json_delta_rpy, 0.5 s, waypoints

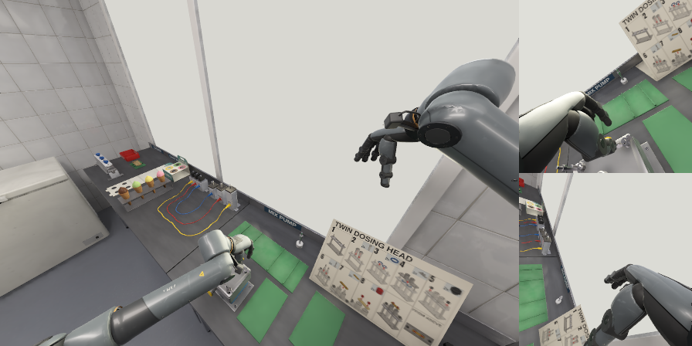R 530 -276 598, 0 0 -100, 100 0 0, 96, tips 17 -13 122, 29 106 123, 6 107 125, -18 107 121. L 510 76 196, -1 0 -100, -86 51 1, 12, tips 16 -26 124, 25 -66 125, 6 -44 75, -13 -41 67. Base. Camera 139 3 835, 83 3 -55, 4 -100 0

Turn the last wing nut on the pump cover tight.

{"right": {"position": {"x": 0.1, "y": 0.4, "z": -0.1}}, "left": {"position": {"x": -11.0, "y": 11.0, "z": -2.2}, "rotation": {"roll": 0.1, "pitch": -0.1, "yaw": -5.0}, "grip": 0.05, "thumb": {"thumb_x": 1.0, "thumb_y": -6.0, "thumb_z": -1.0}, "index": {"index_x": 0.0, "index_y": 3.0, "index_z": -1.0}, "middle": {"middle_x": 0.0, "middle_y": 0.1, "middle_z": -0.2}, "ring": {"ring_x": -0.3, "ring_y": 0.6, "ring_z": -0.7}}}
